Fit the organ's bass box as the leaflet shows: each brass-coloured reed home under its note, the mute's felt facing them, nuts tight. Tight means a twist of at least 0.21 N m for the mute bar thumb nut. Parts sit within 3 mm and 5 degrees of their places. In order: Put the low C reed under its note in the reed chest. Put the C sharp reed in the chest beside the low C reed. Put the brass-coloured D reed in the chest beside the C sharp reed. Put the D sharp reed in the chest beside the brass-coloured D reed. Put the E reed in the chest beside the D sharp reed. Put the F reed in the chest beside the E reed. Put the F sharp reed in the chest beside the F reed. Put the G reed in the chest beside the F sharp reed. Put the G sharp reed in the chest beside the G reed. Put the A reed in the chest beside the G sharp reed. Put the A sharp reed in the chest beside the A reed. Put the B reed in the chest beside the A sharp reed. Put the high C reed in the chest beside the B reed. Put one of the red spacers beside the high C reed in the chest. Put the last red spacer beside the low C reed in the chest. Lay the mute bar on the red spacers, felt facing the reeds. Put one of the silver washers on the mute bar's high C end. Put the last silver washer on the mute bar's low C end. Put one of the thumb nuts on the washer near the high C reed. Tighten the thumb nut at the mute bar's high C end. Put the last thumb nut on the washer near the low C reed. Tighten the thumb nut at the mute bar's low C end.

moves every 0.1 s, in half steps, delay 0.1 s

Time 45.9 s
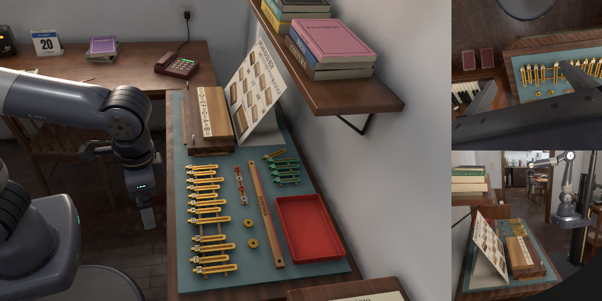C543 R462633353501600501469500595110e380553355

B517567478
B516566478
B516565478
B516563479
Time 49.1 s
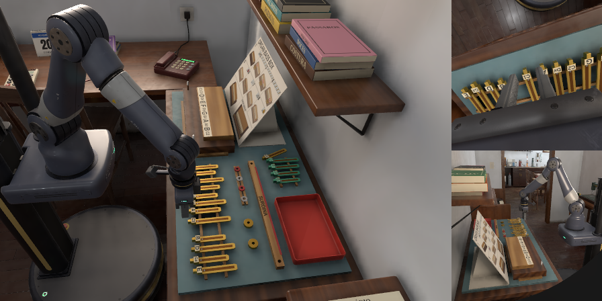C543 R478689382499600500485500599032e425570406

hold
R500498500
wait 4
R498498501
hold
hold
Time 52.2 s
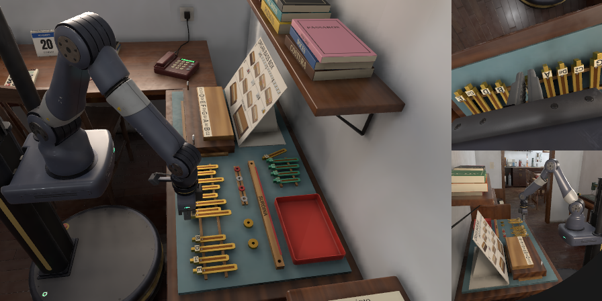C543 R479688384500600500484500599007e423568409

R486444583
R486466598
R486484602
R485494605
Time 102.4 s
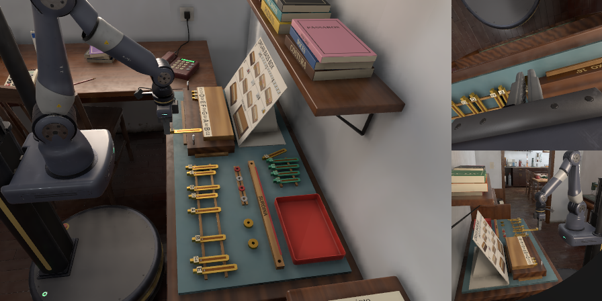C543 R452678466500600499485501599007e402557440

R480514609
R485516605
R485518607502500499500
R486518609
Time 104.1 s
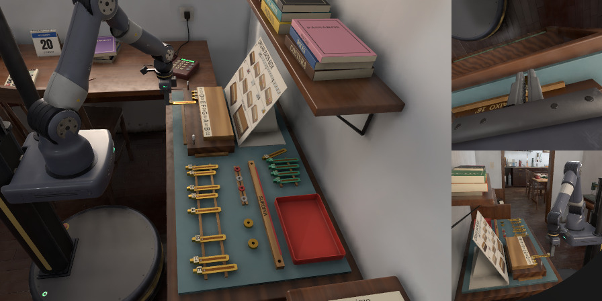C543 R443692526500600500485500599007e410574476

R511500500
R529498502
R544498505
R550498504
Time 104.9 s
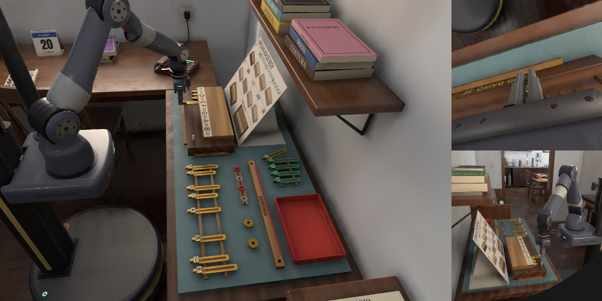C543 R460692528500600500485500599007e419580478

R546498506
R537498504
R528500503
R520500502
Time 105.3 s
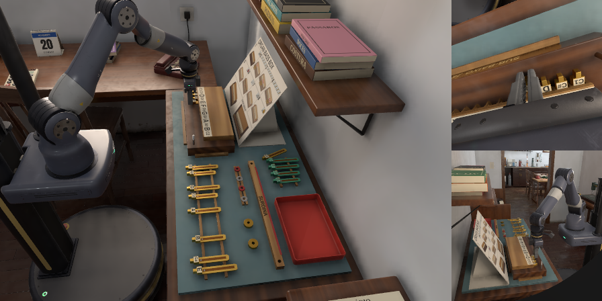C543 R469692529500600500485500599007e423584479

R513498501
hold
hold
R499498498
hold
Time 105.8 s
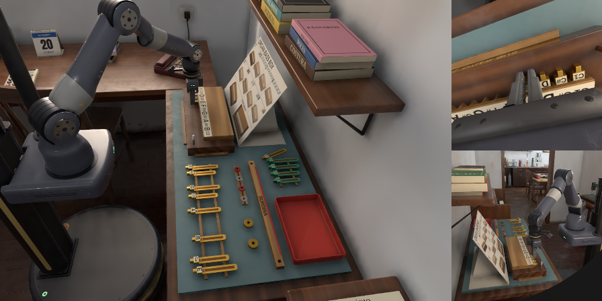C543 R470692530500600500485500599007e424584479

hold
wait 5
R499498498500500500510
hold
hold
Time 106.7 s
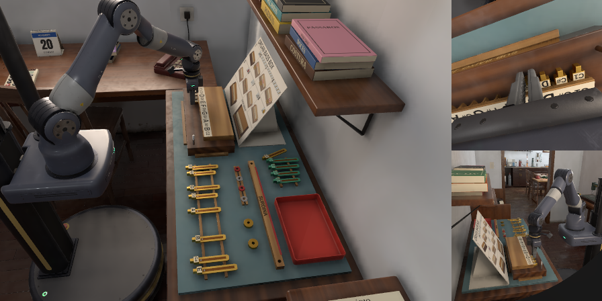C543 R470692530500600500485500599017e424584479

hold
R499494498
R497472499
R496450491
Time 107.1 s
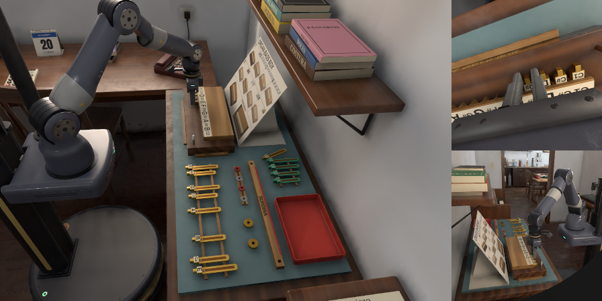C543 R470690530500600500485500599017e423583478

R490438467
R486444438500502500505
R493462414
R503484396
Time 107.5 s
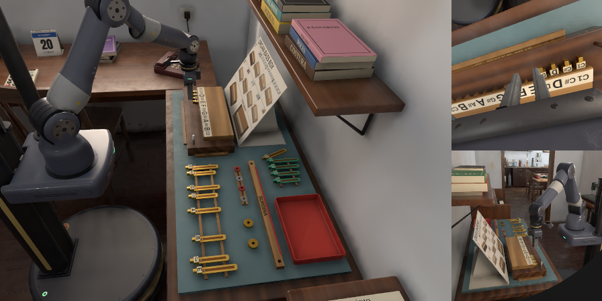C543 R468679518501600500486500599022e418573468

R508494388
R508496388
R509498389
R509500391
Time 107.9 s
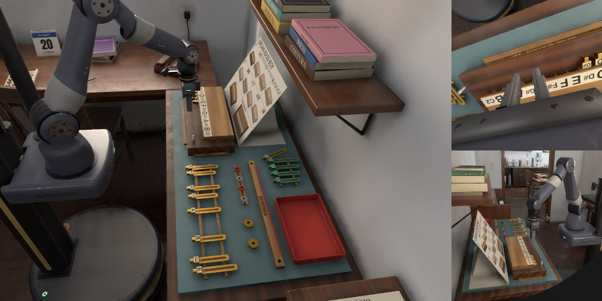C543 R470679494501600500486500599022e416567455

R510498389
R509498389
R509498389
R509498391
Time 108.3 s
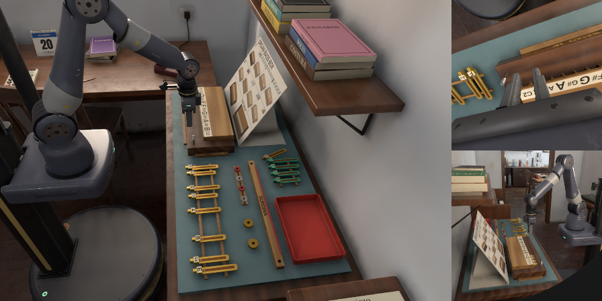C543 R473678470501600500486500599022e415563444

R510500389498498501500
R509500391
R509498391500500500500
R510498389
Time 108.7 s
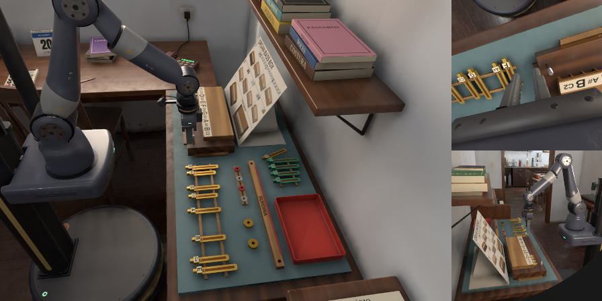C543 R475678445500600500485500599022e415561434

R511500390
R511500390
R511498390
R511498390498500501500
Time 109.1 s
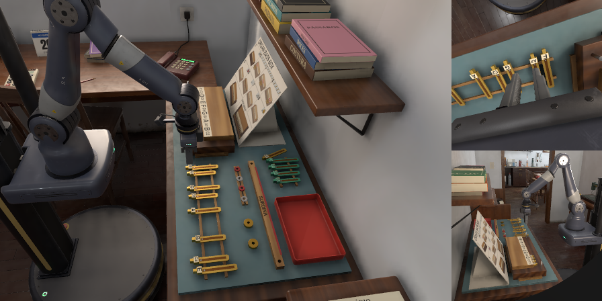C543 R478678421501600501485500599022e416562425

R510500393
R512500392
R512500392
R511500390
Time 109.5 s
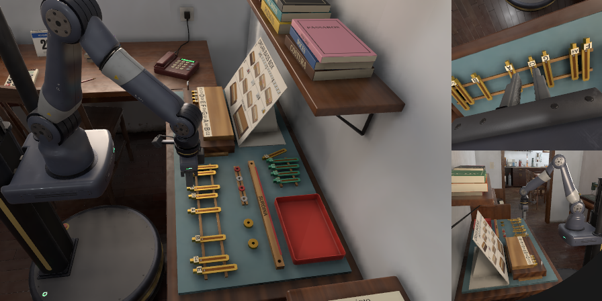C543 R480678397500600500485500599022e419564415

R511500390500500500500
R509500391
R509502391
R512504392498500501510
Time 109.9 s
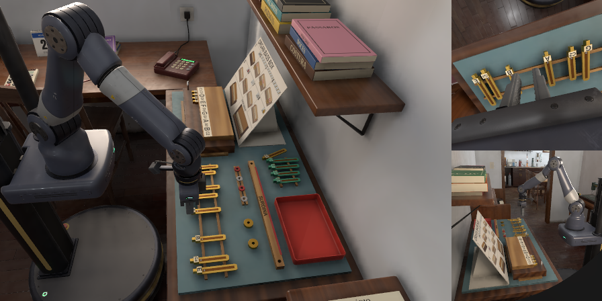C543 R482679373500600501485499599022e423569404

R510508393
R509514396
R509526400499500498500
R507538416
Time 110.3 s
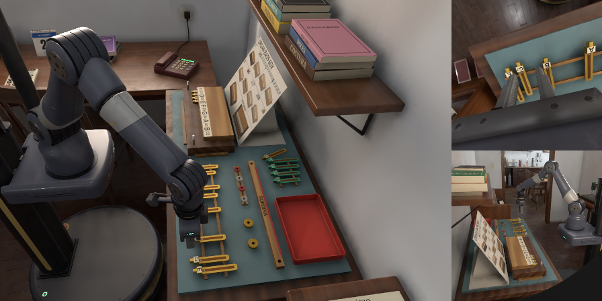C543 R485682349500600501485499599032e428578391

R504540450
R501536478
R499520494
hold
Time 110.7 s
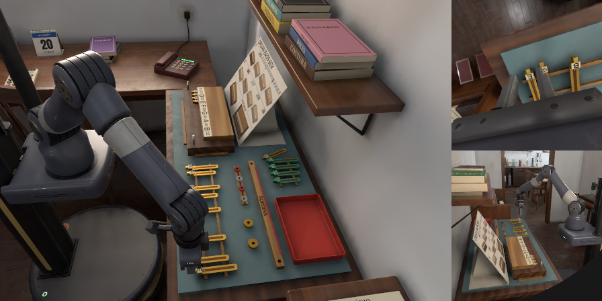C543 R486690342500600500485500599032e431584385

hold
hold
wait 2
R499498503
hold
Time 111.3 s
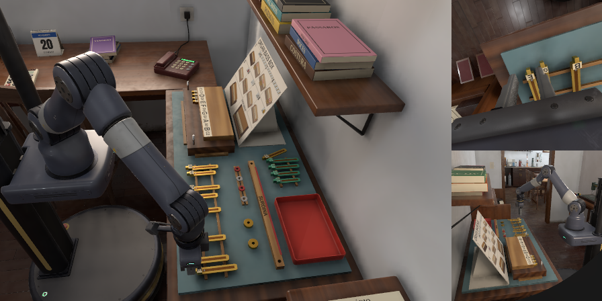C543 R486690342500600500485500599032e431584386

hold
R498502501500500500483
R498516501
R498530501
R500538500
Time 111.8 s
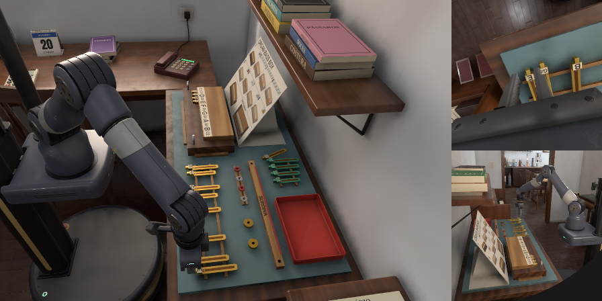C543 R486692342500600500485500599017e432585385

R500536500
R501528502
R501516502
R503508503
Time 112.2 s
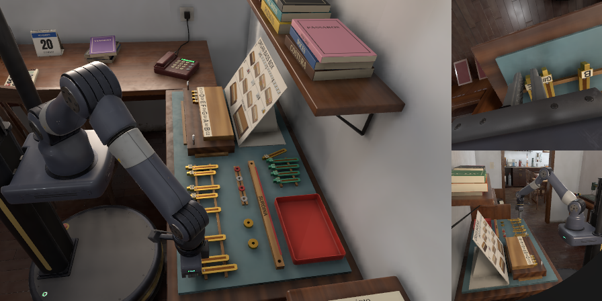C543 R486699342500600500485500599015e434589383

R505502502
R504500500
hold
hold
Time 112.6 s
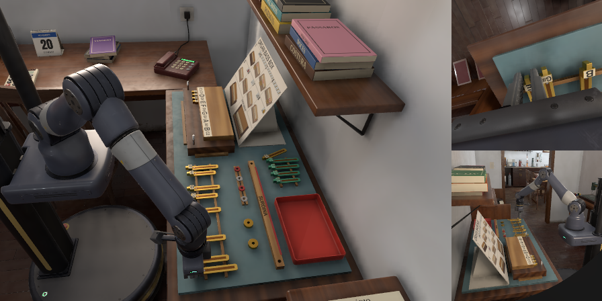C543 R487700342500600500485500599015e435589383

R498498501500500500485
hold
hold
hold
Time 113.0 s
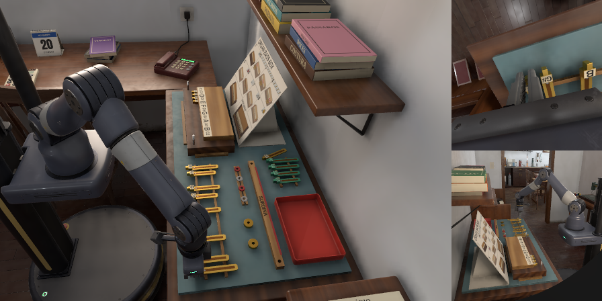C543 R487700342500600500485500599007e435589383

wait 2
R498474501
R498446505
R495422518
R490412537
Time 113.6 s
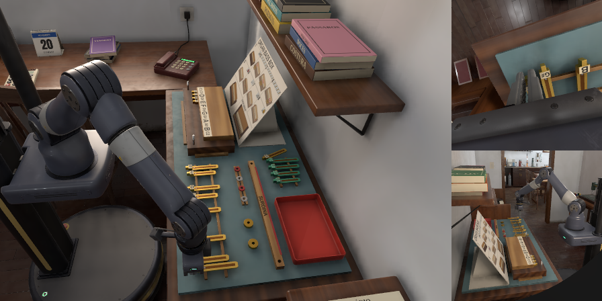C543 R487693343500600500485500599007e431584386

R481424563
R476448585
R471470600
R469488605
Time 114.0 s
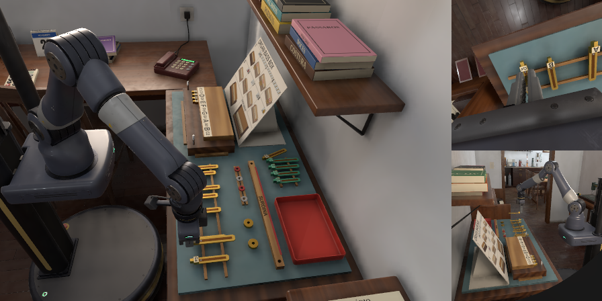C543 R483678358500600500485500599007e423571399

R470496607
R472498606
R470498607500500500500
R469498605
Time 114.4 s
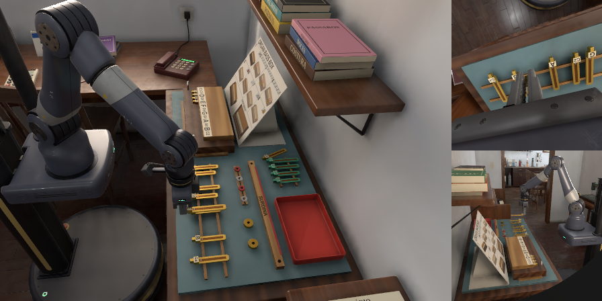C543 R476678381500600500485500599007e417564411

R469498605
R470500607
R471500604
R471498604
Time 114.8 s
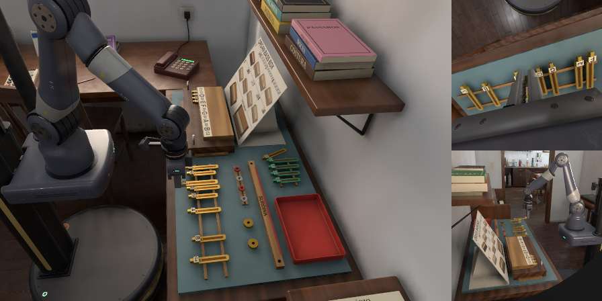C543 R470678405500600499485501599007e410560421

R471498604
R472498606
R473498603
R472498602
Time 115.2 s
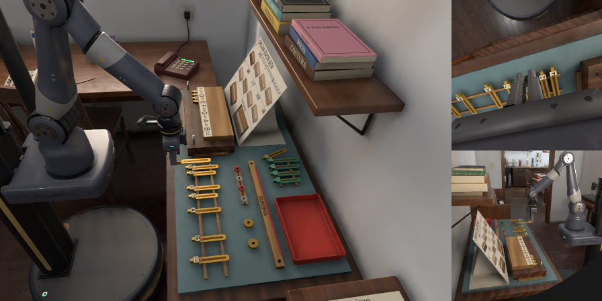C543 R463678428500600499485501599007e405558429

R471500604
R472500606
R474500605
R476500604502500499500
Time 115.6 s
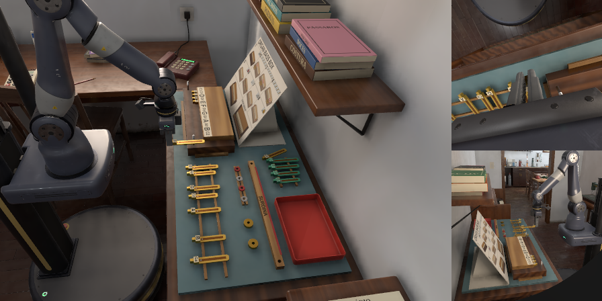C543 R456678454500600499485501599007e402557436

R477506608
R479510607
R484514608
R486516609
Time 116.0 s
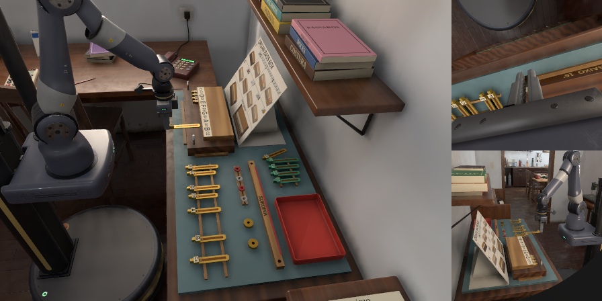C543 R451680475500600499485501599007e404559446

R486520609
R487520606
R487520606
R488518603
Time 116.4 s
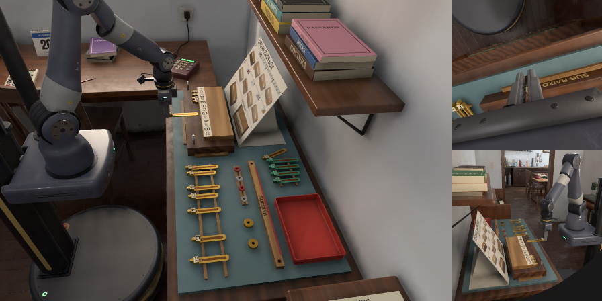C543 R448684498500600499485501599007e408564459

R490520592
R491522574
R495526548
R497526528
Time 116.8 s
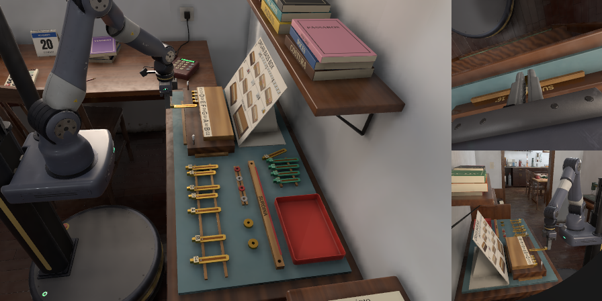C543 R445689517500600500485500599007e410571471

R499516513
hold
hold
R499498498499500498500
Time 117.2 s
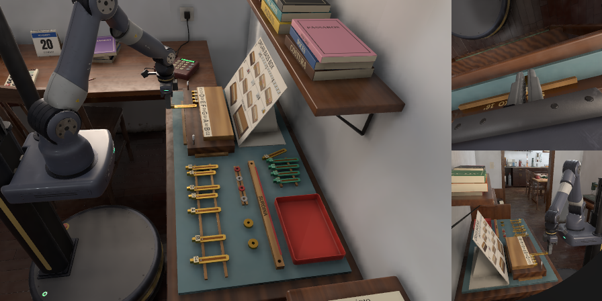C543 R445692519500600500485500599007e411572473

hold
hold
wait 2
R500500496
R501500493
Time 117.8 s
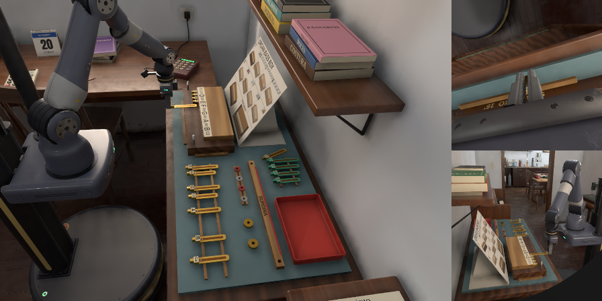C543 R445692519500600500485500599007e411572473

hold
hold
hold
R518498501
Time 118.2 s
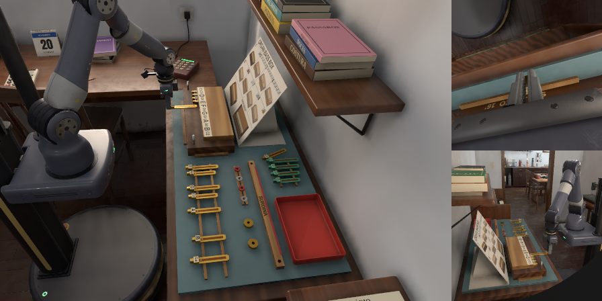C543 R445692519500600500485500599007e411572472

R537498504
R546498506
R551498506
R551500506
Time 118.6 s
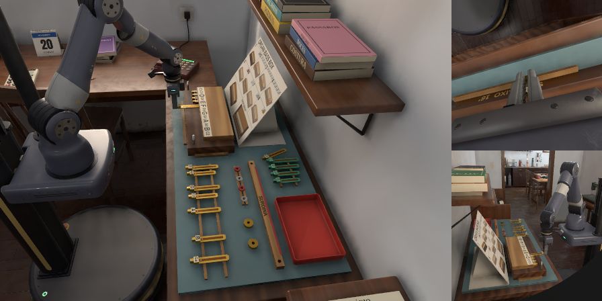C543 R455692520500600500485500599007e416575474

R550500504
R548498505
R548498505
R541500504
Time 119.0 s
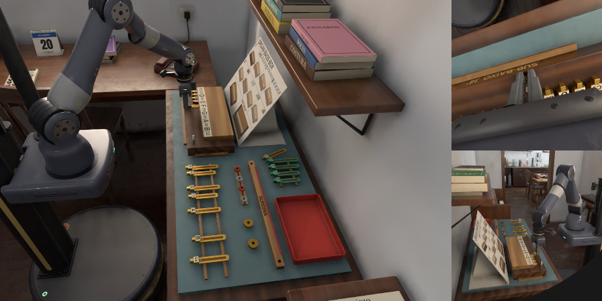C543 R466692522500600500485500599007e422579475

R534500503
R524500500
R515500500
hold
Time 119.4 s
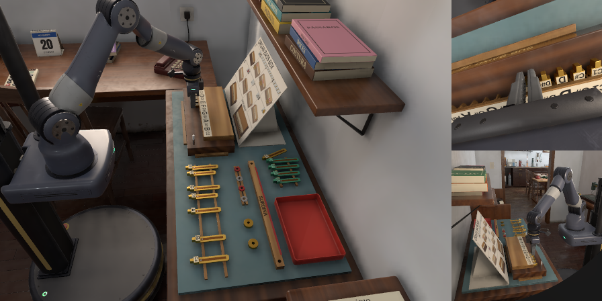C543 R471692523500600500485500599007e424582475

hold
R499498498
hold
R501498497500500500500
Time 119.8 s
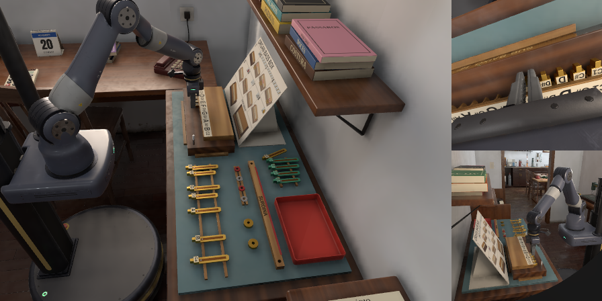C543 R471692523500600500485500599007e424582475

hold
R499498498
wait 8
R499498498500500500510
hold
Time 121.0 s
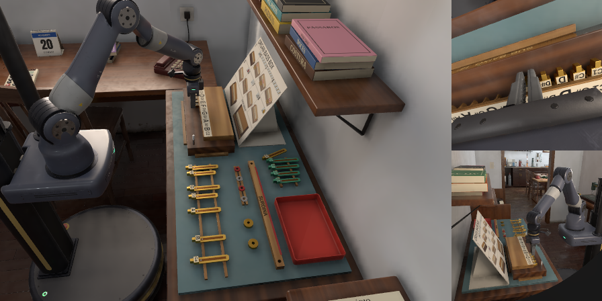C543 R471692523500600500485500599007e424582475

hold
hold
R499488498
R501468497
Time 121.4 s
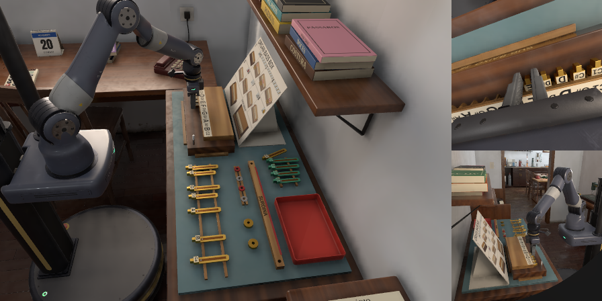C543 R471692523500600500485500599017e424581475

R496450486
R488438464
R484446437500500500505
R490468413
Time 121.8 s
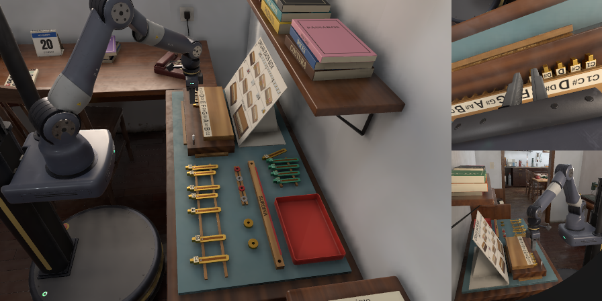C543 R469681518500600500485500599017e419573467

R497486397
R500494391
R500498391
R501498393
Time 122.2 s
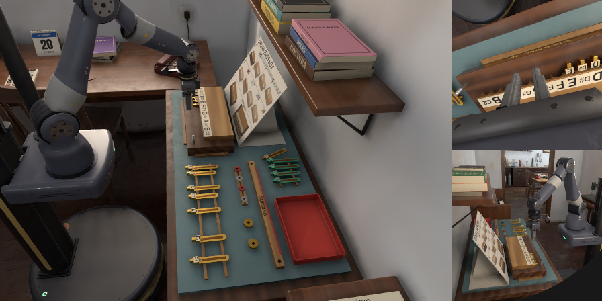C543 R469678495500600500485500599022e416566455

R503498392
R503498392
R500498391500500500500
R502498394
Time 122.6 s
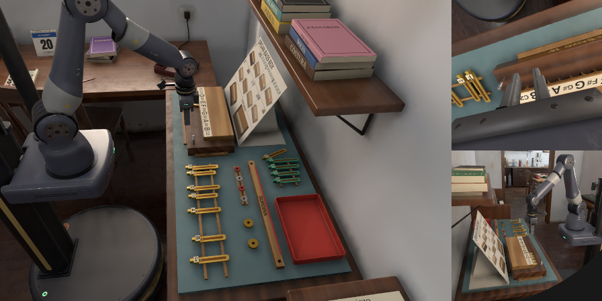C543 R470678472500600500485500599022e413562444

R502500394
R501502393
R502512399498500501510
R503534411
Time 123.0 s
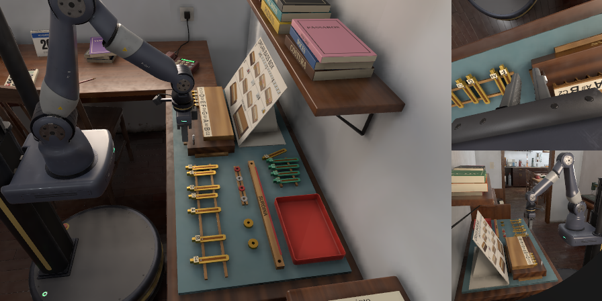C543 R471679448500600501485499599022e413561435

R503548436
R500546465
R499532487
R498516496
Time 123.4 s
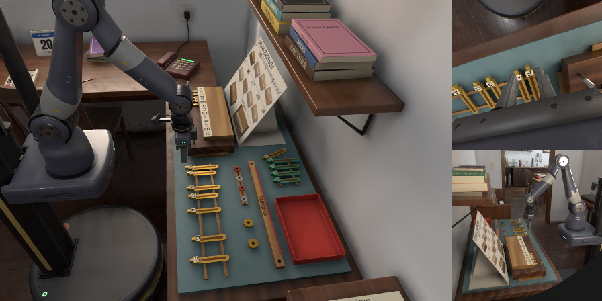C543 R471688437499600500485500599032e420564432

hold
hold
hold
hold
R500516500502500499483
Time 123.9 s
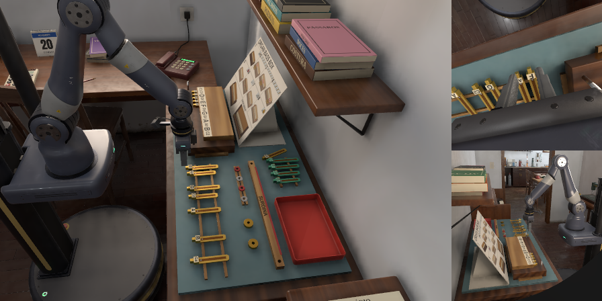C543 R471689437500600500485500599032e420564432

R498532501
R498542501
R498540501
R498530501
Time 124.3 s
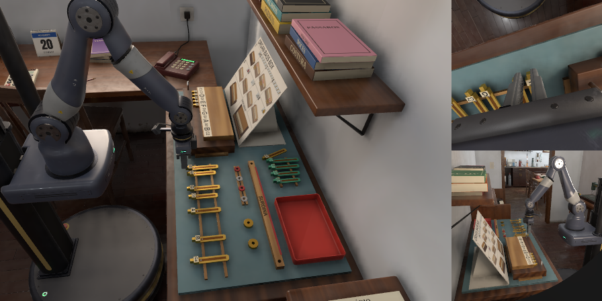C543 R471698437500600500485500599015e426567433

R500516500
R504508500
R504504500
R503502501
